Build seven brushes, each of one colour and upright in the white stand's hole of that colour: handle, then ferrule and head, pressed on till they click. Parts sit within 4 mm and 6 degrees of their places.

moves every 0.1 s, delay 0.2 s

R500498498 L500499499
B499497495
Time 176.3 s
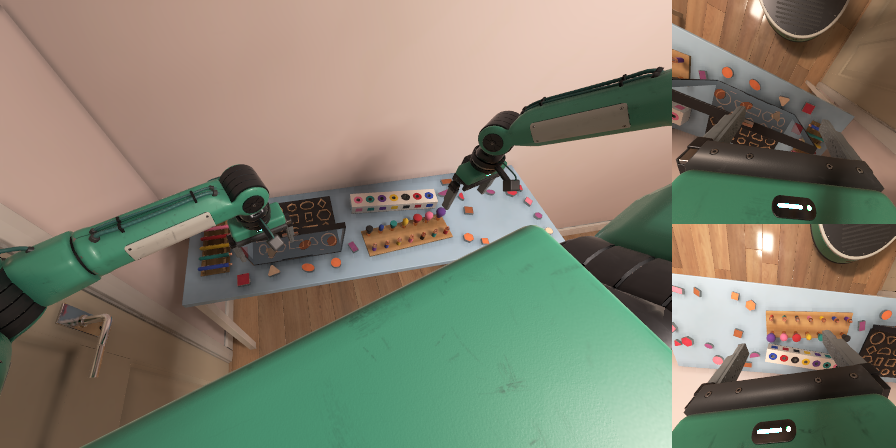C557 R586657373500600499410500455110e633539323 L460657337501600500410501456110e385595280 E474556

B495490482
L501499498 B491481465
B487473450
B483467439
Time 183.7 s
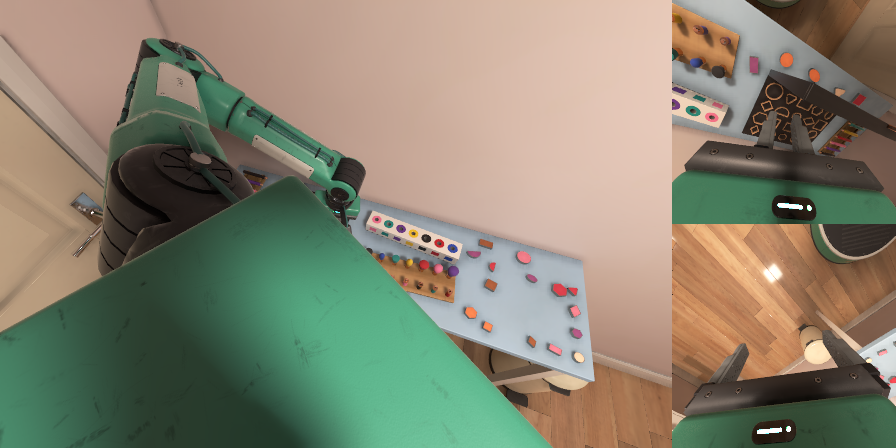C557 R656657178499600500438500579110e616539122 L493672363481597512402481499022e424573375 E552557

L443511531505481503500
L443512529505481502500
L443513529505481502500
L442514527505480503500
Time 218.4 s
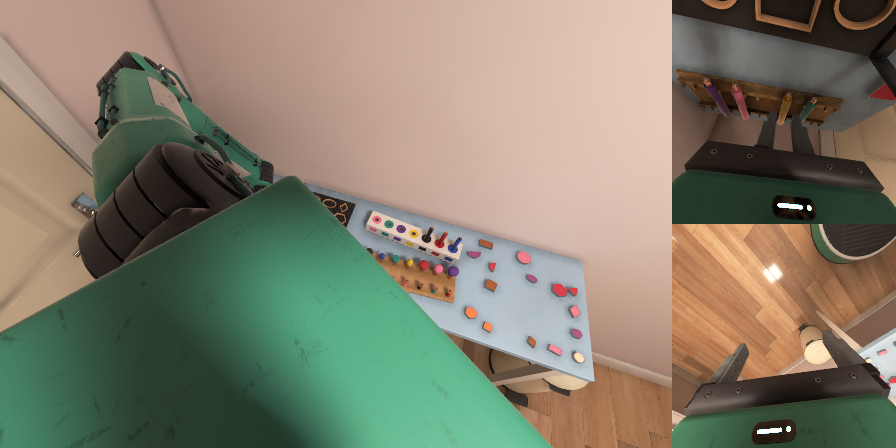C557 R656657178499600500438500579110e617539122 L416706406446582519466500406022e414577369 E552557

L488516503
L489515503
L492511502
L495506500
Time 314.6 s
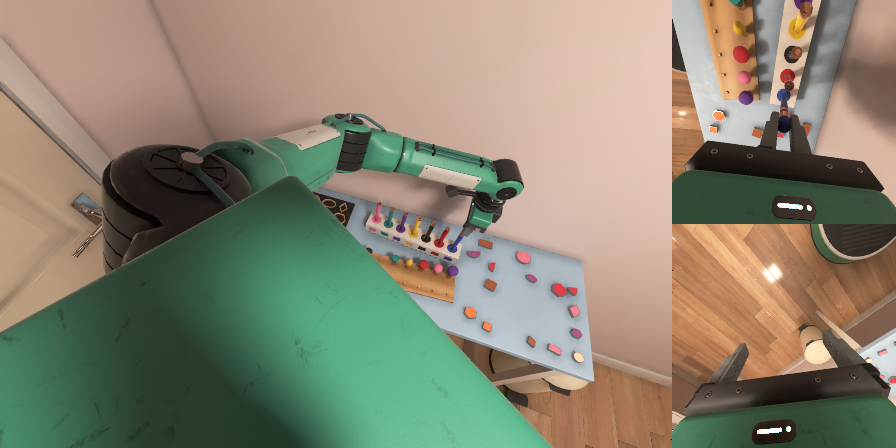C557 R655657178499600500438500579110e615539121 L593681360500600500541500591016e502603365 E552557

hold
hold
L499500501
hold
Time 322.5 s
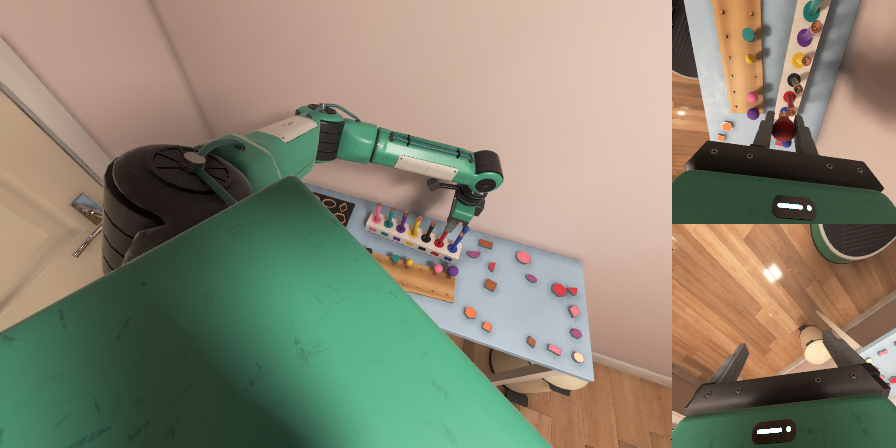C557 R655657178499600500438500579110e616540121 L580676362499600500539500592028e490601371 E552557

hold
hold
hold
hold
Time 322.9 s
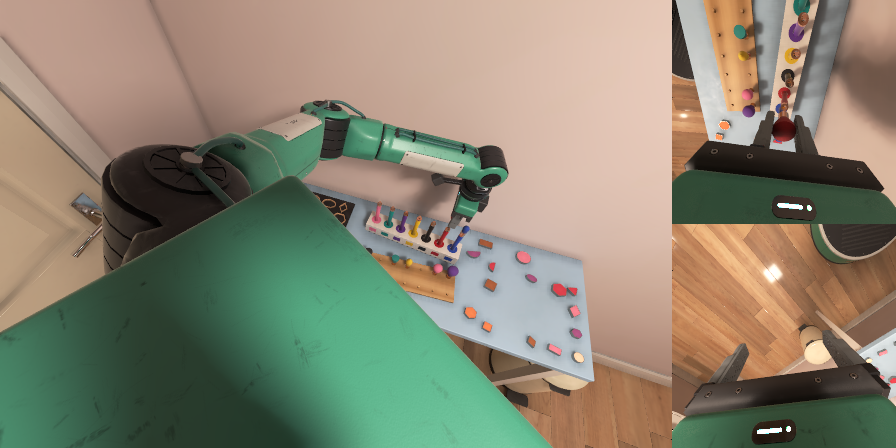C557 R655657178499600500438500579110e616540121 L583675364499600500542500591028e492600371 E552557

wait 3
L498502500
L498506501
L498511501
L499515501
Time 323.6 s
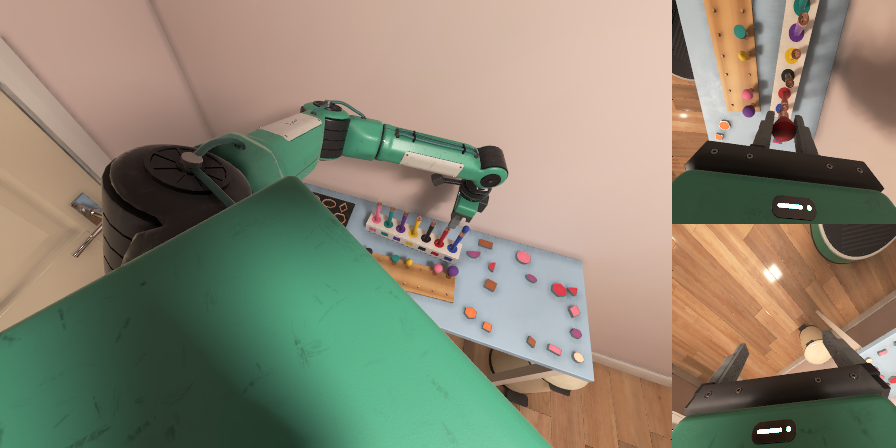C557 R655657178499600500438500579110e616540121 L583675364499600500542500591028e492600371 E552557

L499515500
L499513500
L498509501
L498508501
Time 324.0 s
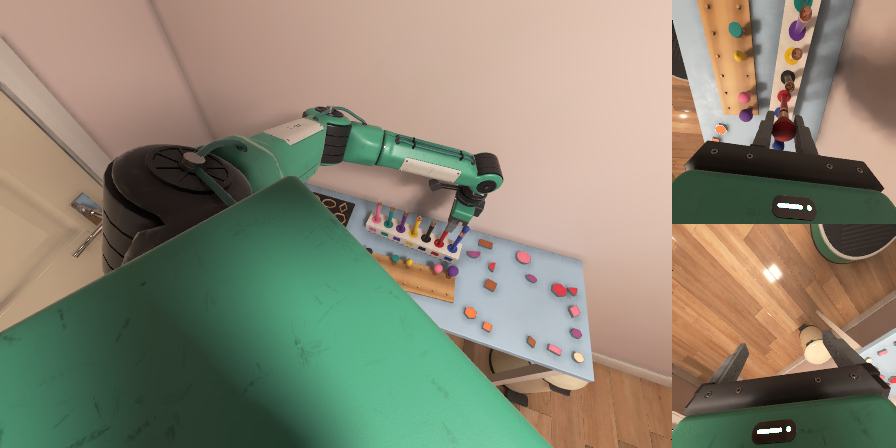C557 R655657178499600500438500579110e616540121 L583681364499600500542501591028e493602369 E552557

L498506501
L498504500500500500514
hold
hold
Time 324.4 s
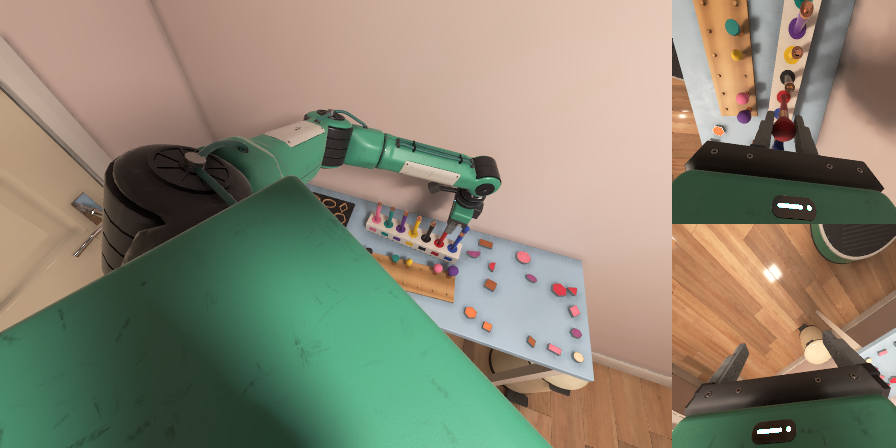C557 R656657178499600500438500579110e616540122 L584683365499600500542500591028e494603369 E552557

hold
hold
L498494500
L498489500
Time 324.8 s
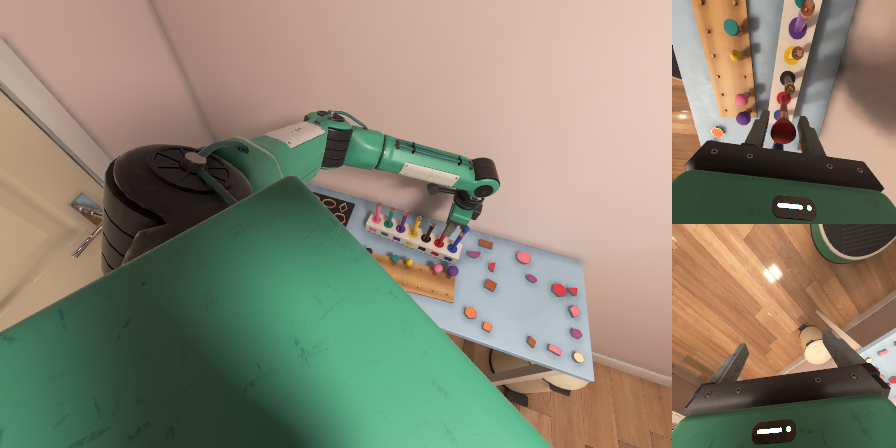C557 R655657178499600500438500579110e615539121 L583684364499600500542500591042e493604368 E552557

L498479501
L495469502
L486461504500498500500
L474459504500497500495
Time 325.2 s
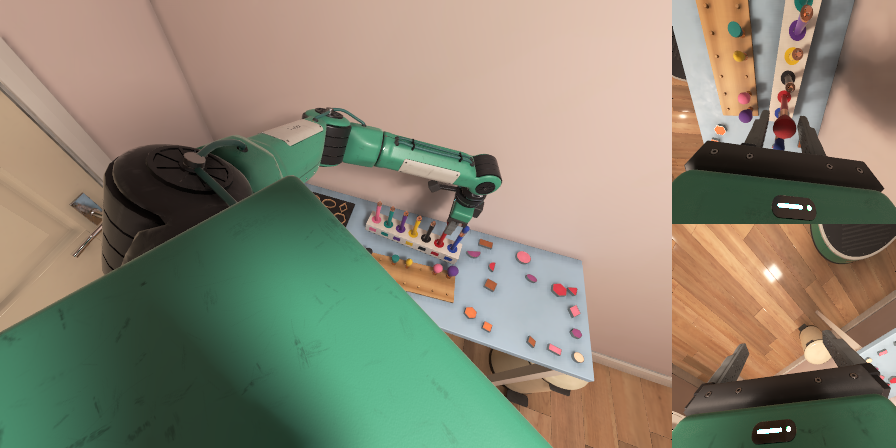C557 R655657178499600500438500579110e616540121 L583680365499600500542500591042e492602370 E552557

L458468502500496500500
L447483498500495500500e452487514
L441502494499495500500
L440518490499495500500
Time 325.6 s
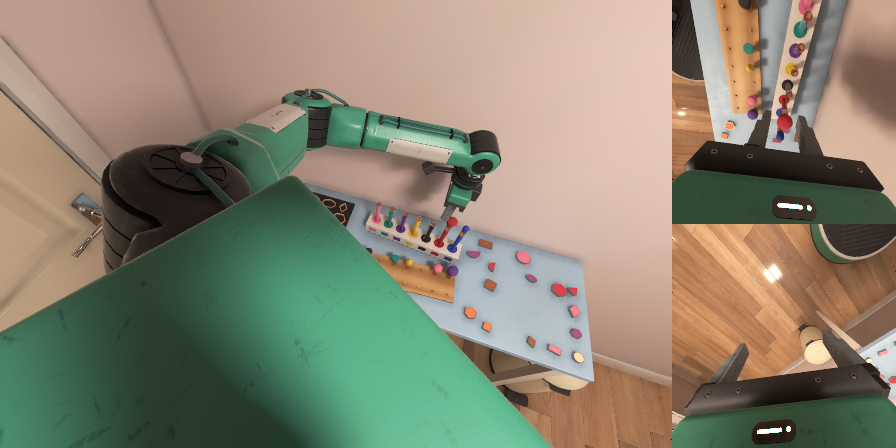C557 R655657178499600500438499579110e615540121 L573664366499600501539499592037e481596375 E552557

L443531488499496500500
L448538488500496500500
L453544489500497500500
L457547489500497500500
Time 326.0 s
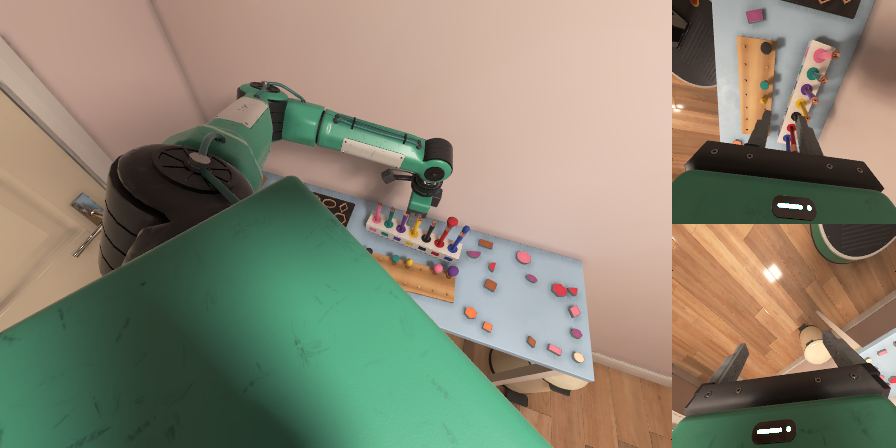C557 R656657178499600500438500579110e616540121 L550670362500600500532500595037e460595377 E552557

L463549490500497500500
L468548492500497500500
L477537494e493508495
L486524497500499500500
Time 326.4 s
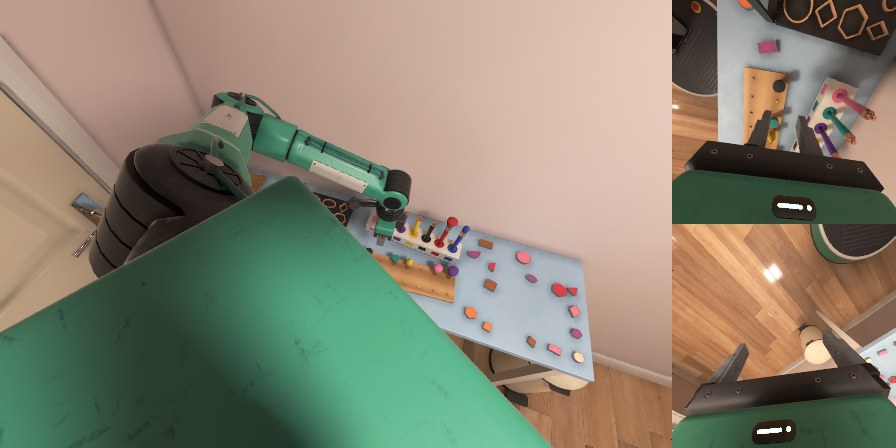C557 R656657178499600500438500579110e616540121 L534687358500600500528500596037e447599374 E552557

L494510499
L497503499
hold
hold
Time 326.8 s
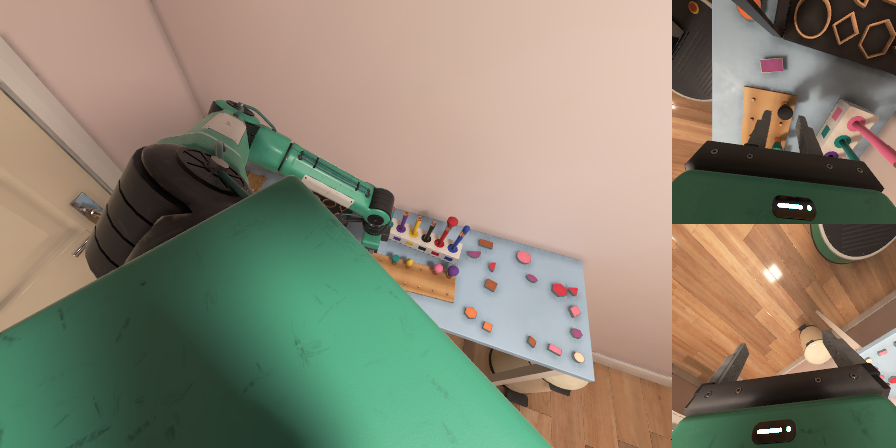C557 R656657178499600500438500579110e616539121 L526701356500600500526500597037e445601372 E552557

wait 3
L500504501
L500510501
L500518501
L500524501
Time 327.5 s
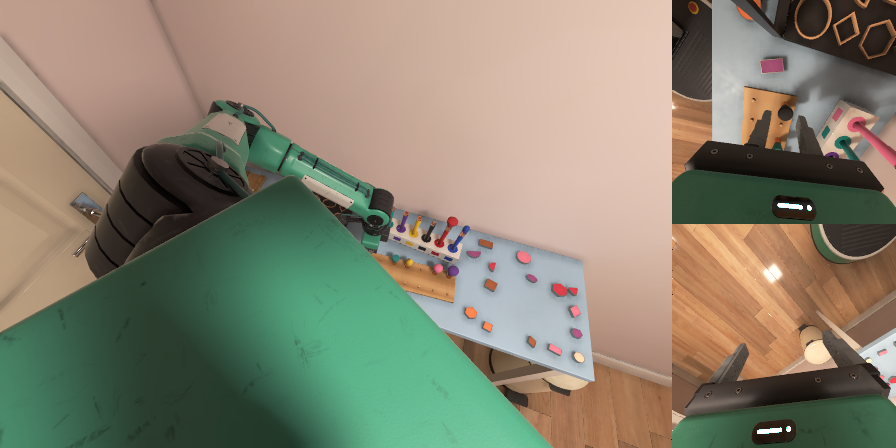C557 R656657178499600500438500579110e616539121 L526701356500600500526500597037e445601372 E552557

L499522500
L499516500
L499508500
L498504500500500500463
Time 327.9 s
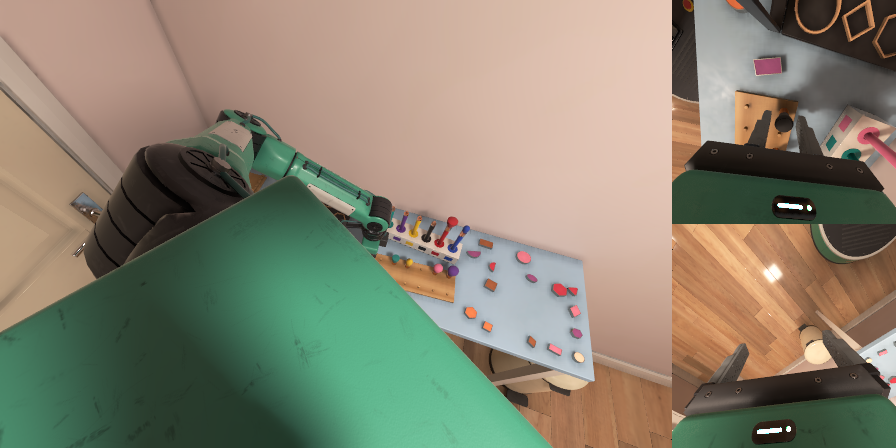C557 R656657178499600500438500579110e616539121 L526710357500600500526500597037e448606370 E552557

hold
hold
hold
L500499500
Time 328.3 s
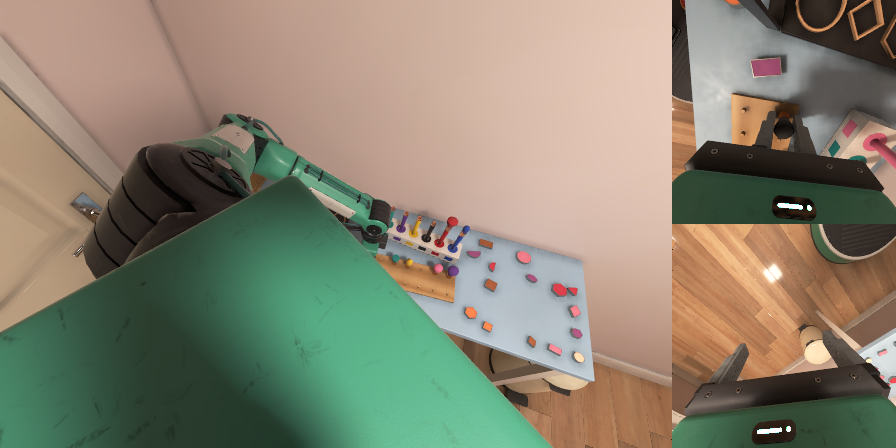C557 R656657178499600500438500579110e616539121 L526713357499600500526500597025e449607370 E552557

L500496500
L500490500
L504477501500501499500
L511465503500502500500
L523457506500503500500
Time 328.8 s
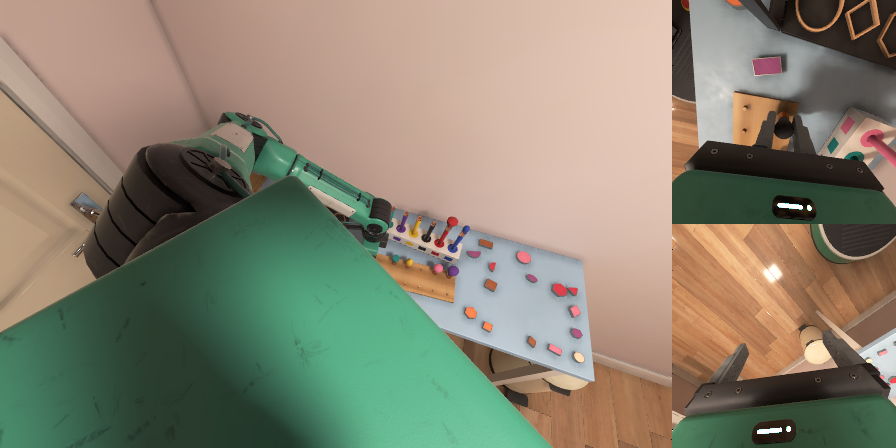C557 R656657178499600500438500579110e616539121 L526710357500600500526500597024e448606370 E552557

L534455508500504501500
L544457511500504501500
L550462512500504501500e539494507
L553467513500504500500e545495505
